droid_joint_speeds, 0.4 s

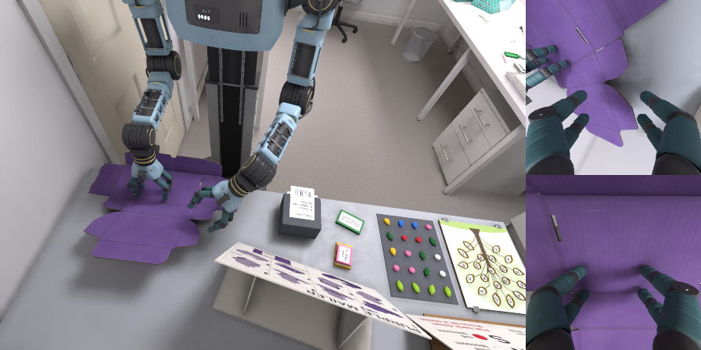R joints -7 -6 -4 99 -7 -83 -88, 408 -185 800, 17 0 -99, -1 100 0, 70, tips 18 -43 131, 19 43 131, -19 43 131, -19 -43 131. L joints 13 1 -18 82 38 -68 -108, 503 8 868, 25 -61 -75, 55 73 -41, 70, tips 18 43 131, 19 -43 131, -19 -43 131, -19 43 131. Torso joints 817. Base. Camera 860 129 1582, -59 4 -81, -8 99 10

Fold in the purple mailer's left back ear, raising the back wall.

[0.00, 0.00, 0.00, 0.00, 0.00, 0.00, 0.00, 0.50, 0.000, 0.000, 0.000, 0.000, 0.000, 0.000, 0.000, 0.000, 0.000, 0.000, 0.000, 0.000, 0.25, -0.13, 0.23, -0.60, 0.30, 0.24, -0.04, 0.37, 0.000, 0.000, 0.000, 0.000, 0.000, 0.000, 0.000, 0.000, 0.000, 0.000, 0.000, 0.000, 0.000, 0.000, 0.000, 0.000]
